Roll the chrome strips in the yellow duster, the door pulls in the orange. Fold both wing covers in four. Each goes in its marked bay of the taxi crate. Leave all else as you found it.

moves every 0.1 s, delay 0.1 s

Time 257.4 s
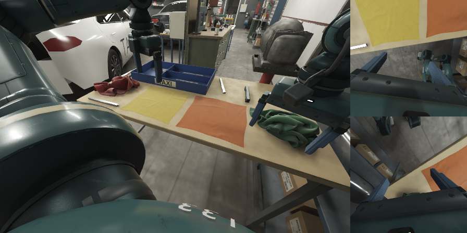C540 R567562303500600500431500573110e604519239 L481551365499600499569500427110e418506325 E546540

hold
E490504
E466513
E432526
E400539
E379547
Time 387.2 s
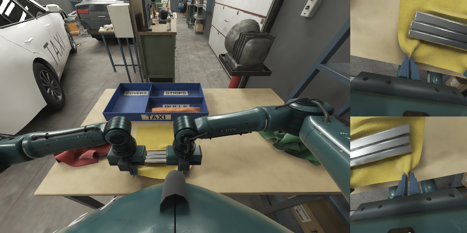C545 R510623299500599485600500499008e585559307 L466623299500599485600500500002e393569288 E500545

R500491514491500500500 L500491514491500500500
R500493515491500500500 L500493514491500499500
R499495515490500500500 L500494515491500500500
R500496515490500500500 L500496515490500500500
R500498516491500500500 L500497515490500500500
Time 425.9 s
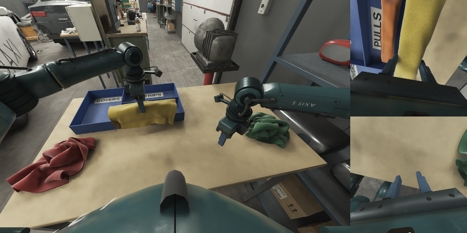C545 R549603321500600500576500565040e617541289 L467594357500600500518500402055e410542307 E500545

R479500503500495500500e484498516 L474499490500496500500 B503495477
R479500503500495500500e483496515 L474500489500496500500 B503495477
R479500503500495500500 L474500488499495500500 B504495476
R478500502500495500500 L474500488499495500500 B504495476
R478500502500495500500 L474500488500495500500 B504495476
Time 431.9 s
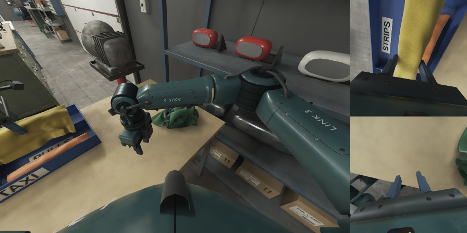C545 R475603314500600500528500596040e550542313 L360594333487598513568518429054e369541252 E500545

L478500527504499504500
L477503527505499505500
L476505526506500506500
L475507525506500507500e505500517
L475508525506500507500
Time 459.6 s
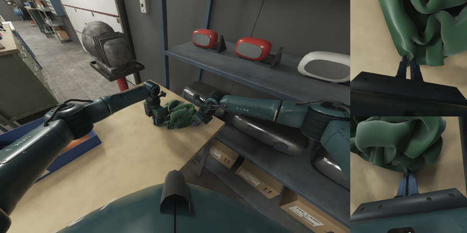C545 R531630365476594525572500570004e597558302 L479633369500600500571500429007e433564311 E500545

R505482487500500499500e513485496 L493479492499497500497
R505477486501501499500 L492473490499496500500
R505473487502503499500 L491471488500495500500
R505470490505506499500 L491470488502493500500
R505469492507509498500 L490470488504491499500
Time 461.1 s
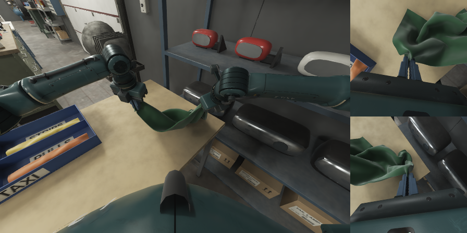C545 R539585351500581559592476532004e610538296 L465588352500597524595507471006e402549302 E500545

R506470491506505504500e509486491 L495469489508492497500
R506469490506504504500 L497468490508493497500
R506469489507505504500 L497468489508494497500
R507470490507505504500 L497468489508493497500
R507470491506505504500 L497468489508493497500
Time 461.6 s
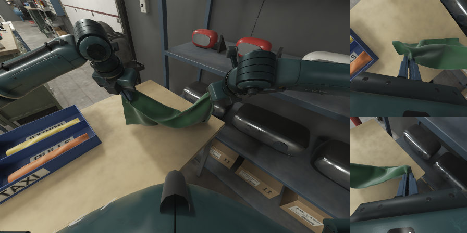C545 R542568346500573569596480521004e615532291 L463571346502592538599505485006e396544298 E500545

R506470490506505504500 L498468489508493498500e496484496
R506472491506504504500 L498471490507494498500
R505476492505504504500e506490492 L498475491506495498500
R504482494503503503500 L498481493505496498500
R502488496502502501500 L499488496503497499500e498492498
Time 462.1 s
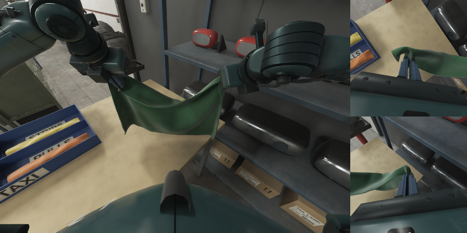C545 R545553341501565576598486512004e618528286 L461556341501586550600501496006e394536296 E500545

R501494499 L500494498502498499500e499493498
R501498500
hold
R500500500
hold
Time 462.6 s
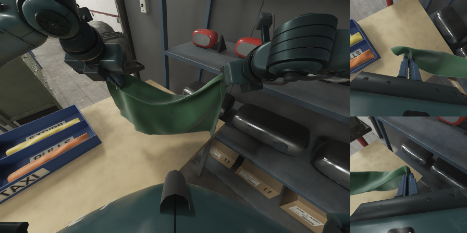C545 R546551340501565576598486510004e619526285 L461554340501585553600500498006e393534295 E500545

B500500501
B499500507
B497499517
L499499500 B495498529
B494497541
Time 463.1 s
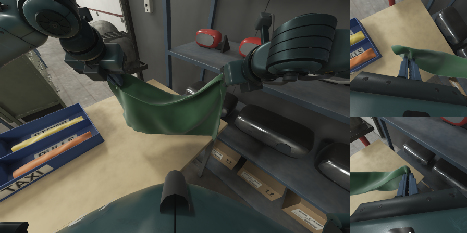C545 R546552340501565576598486510004e619526284 L461554340501585552600500498006e394534296 E500545

B493497551
B491497559
R500500500501500501500 B490496566
R500499499 B489495573
B489495577
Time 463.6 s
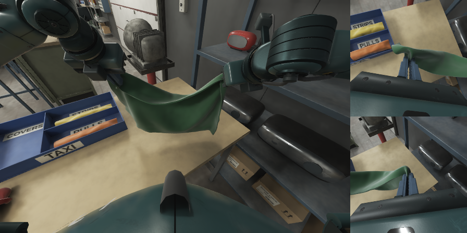C545 R546551340501564577599487510004e619527285 L461554340501585553600500498006e393534295 E500545

B489495579
B488495579
B488495577
B489495574
B490495569
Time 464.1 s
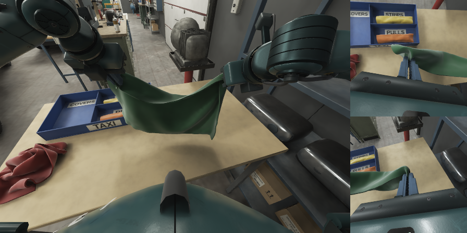C545 R546551340501564577599487510004e619527285 L461554340501585553600500498006e393534295 E500545

B491496562
B492497554
B494498544
B495498533
B497498522
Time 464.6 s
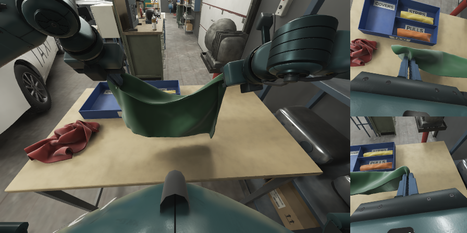C545 R546551340501564577599487510004e619526285 L461554340501585553600500498006e393534295 E500545

B498499510
hold
hold
hold
hold
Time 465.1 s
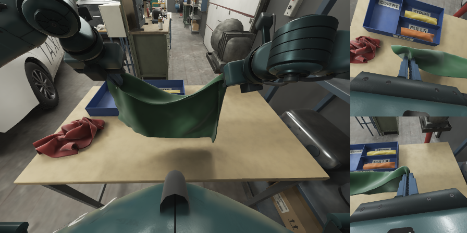C545 R546551340501564577599487510004e619527285 L461554340501585552600500498006e393534295 E500545

hold
hold
hold
hold
hold
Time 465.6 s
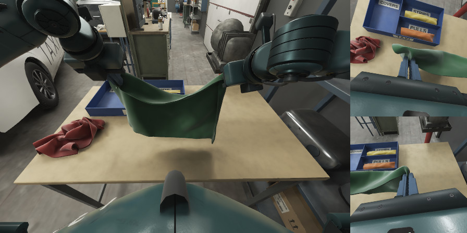C545 R546551340501564577599487510004e619527285 L461554340501585552600500498006e393534295 E500545

hold
hold
hold
hold
hold
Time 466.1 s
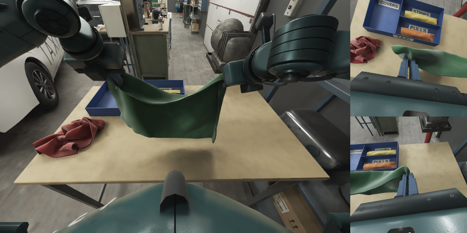C545 R546551340501564577599487510004e619527285 L461554340501585552600500498006e393534295 E500545

hold
hold
hold
hold
hold
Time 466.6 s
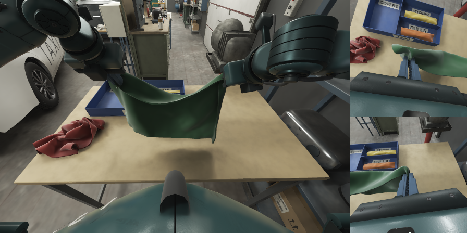C545 R546551340501564577599487510004e619527285 L461554340501585552600500498006e393534295 E500545

hold
hold
hold
hold
hold
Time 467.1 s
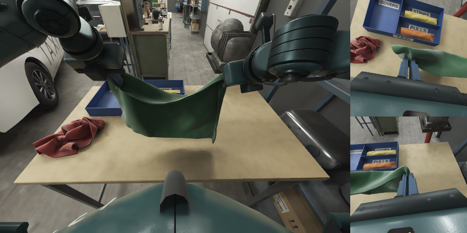C545 R546551340501564577599487510004e619527285 L461554340501585552600500498006e393534295 E500545

hold
hold
hold
hold
hold
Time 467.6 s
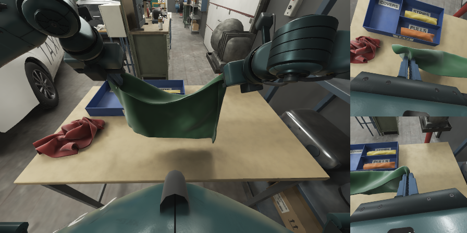C545 R546551340501564577599487510004e619527285 L461554340501585552600500498006e393534295 E500545

hold
hold
hold
hold
hold
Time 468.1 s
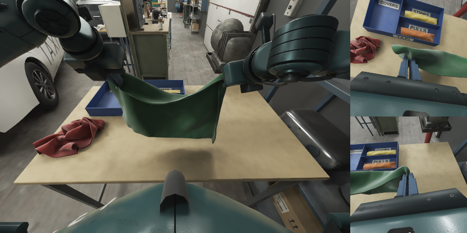C545 R546551340501564577599487510004e619527285 L461554340501585552600500498006e393534295 E500545

hold
hold
hold
hold
hold
R501499505498499500500 L500499505498499500500
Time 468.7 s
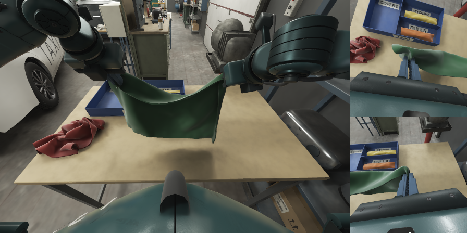C545 R546551340501564577599487510004e619527285 L461554340501585552600500498006e393534295 E500545

R503499510495499499500 L500498510496499500500
R506499517493498499500 L500497516493498499500
R507498521491498499500 L500497521492497499500
R508498523490498499500 L500496523491497499500e512491509
R507498523490498498500 L500496523491497499500e512484507
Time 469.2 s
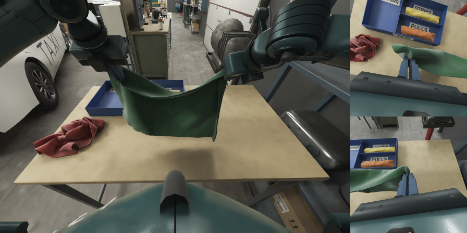C545 R548551347500572570598487514004e618526286 L461552346500590544600499501006e397533298 E500545

R507497522490498498500 L500495522492497499500
R507497522490498499500 L500495522492497499500
R508497523490498499500 L500496522491498499500e518489510
R508498522491498498500 L500495522491498499500e518486508
R506498517493498498500 L500495518494498499500e516489507
